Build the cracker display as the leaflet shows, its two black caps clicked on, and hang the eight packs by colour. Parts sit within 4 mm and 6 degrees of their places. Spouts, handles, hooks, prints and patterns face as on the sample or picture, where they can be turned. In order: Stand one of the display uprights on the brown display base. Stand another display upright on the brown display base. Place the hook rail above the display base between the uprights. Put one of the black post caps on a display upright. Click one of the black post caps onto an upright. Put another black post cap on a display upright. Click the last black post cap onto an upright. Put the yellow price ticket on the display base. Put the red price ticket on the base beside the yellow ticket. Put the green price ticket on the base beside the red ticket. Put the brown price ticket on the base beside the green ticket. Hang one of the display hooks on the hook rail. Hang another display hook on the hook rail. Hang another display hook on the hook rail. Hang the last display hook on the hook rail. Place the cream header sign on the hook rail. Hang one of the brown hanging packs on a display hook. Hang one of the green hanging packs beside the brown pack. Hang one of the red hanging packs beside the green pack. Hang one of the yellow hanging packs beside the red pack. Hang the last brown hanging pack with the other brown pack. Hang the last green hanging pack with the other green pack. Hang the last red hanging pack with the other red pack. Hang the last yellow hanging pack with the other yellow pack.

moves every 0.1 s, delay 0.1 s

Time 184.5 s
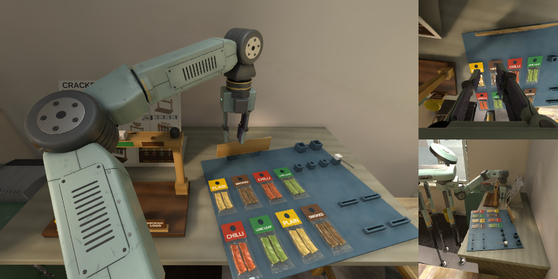C535 R519578365500600500599500511032e449539312 E480536

B499499500
B497495500
B492487500
B486478500
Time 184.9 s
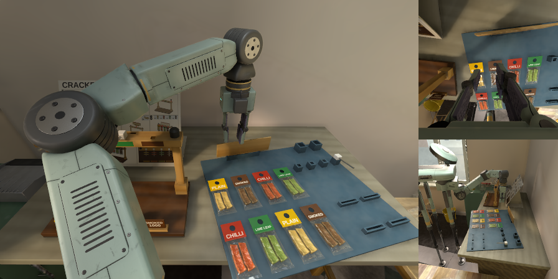C535 R519578365500600500599500511032e449539312 E480536

B481470500
B478465500
B478464500
B479465500
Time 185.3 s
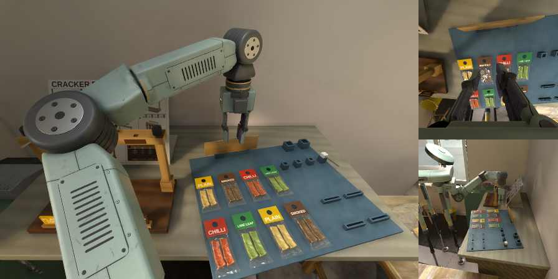C535 R518578365500600500599500511032e448539312 E480536

B481469500
B485475500
B490484500
B496493500
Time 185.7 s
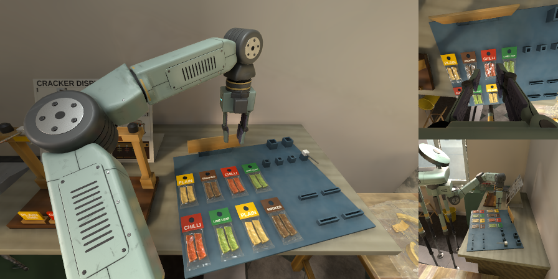C535 R518578365500600500599500511032e449539312 E480536

hold
hold
hold
hold
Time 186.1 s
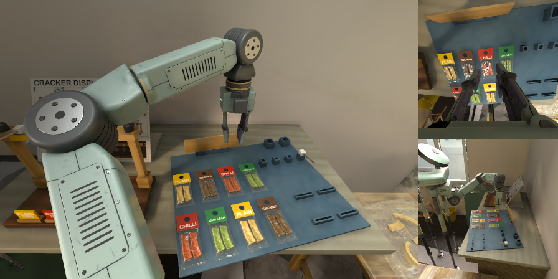C535 R518578365500600500599500511032e448539312 E480536

hold
hold
R507500502
R517500505500499500500
R531501509
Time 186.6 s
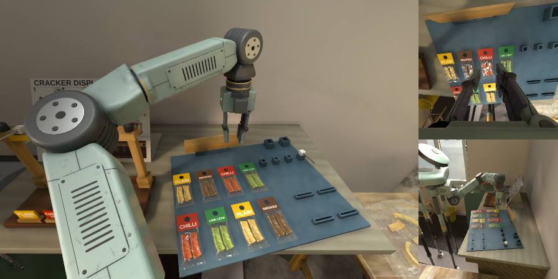C535 R519578365500600500599500511032e449539313 E480536

R543502512500498500500
R551502515e544511528
R554503516501498500500e549515528
R555505516501497500500
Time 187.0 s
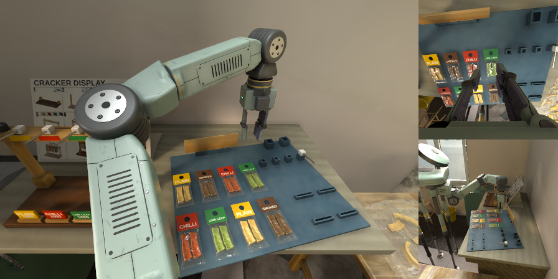C535 R536578370500600499599500513032e463540321 E480536

R556505516501497500500
R555506516501498500500
R556509516501497499500
R554514516
